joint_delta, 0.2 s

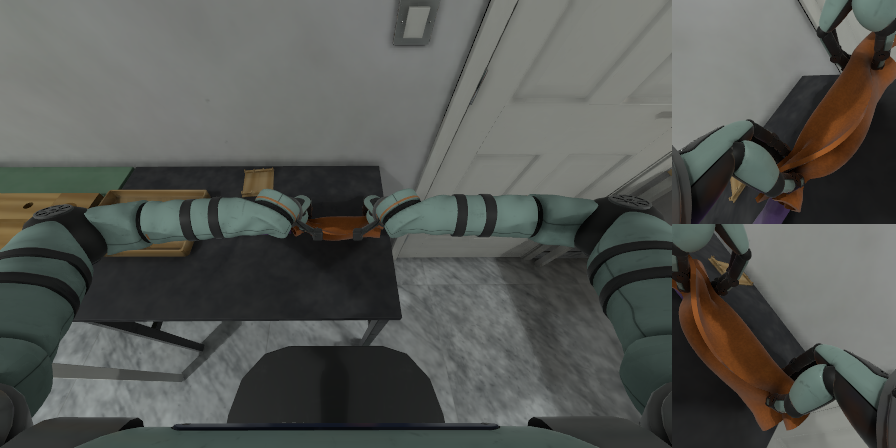R joints 65 47 -77 115 52 -84 106, 475 -86 873, 5 1 -100, 98 18 5, 11, tips 13 26 105, 17 50 106, 4 49 105. L joints 62 45 -73 114 52 -87 104, 474 77 874, 5 -1 -100, -98 18 -5, 17, tips 13 -21 105, 18 -51 106, 3 -51 106. Torso joints 270. Base. Head 0 50. Camera 121 -1 1385, 56 0 -83, 0 -100 0

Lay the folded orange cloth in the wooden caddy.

R500500500500500499500497t499502499i500499500m500499500 L500501500501500501500485t499495499i500503499m500502499 B500509500
